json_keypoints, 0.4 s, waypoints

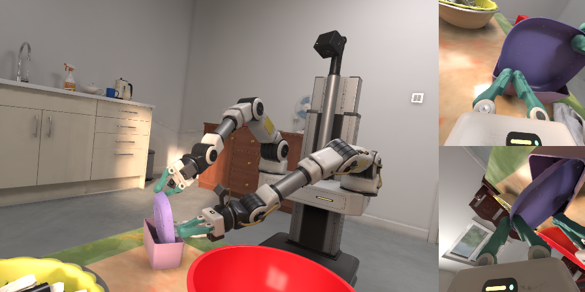R 725 -176 595, 88 6 -47, -44 46 -77, 0. L 728 -85 522, 86 -45 -25, -46 -89 0, 0. Camera 1200 315 774, -82 -57 -7, -58 81 12
{"right": {"points": [619.4, -182.9, 650.9, 729.8, -180.7, 602.8, 720.8, -171.4, 587.0]}, "left": {"points": [625.3, -31.5, 552.1, 723.8, -94.0, 522.3, 733.0, -76.3, 522.3]}}

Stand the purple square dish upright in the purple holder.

{"right": {"points": [579.6, -159.3, 625.3, 698.4, -162.5, 606.0, 693.9, -155.9, 587.7]}, "left": {"points": [625.2, -31.4, 551.3, 723.7, -93.9, 521.3, 732.9, -76.2, 521.2]}}
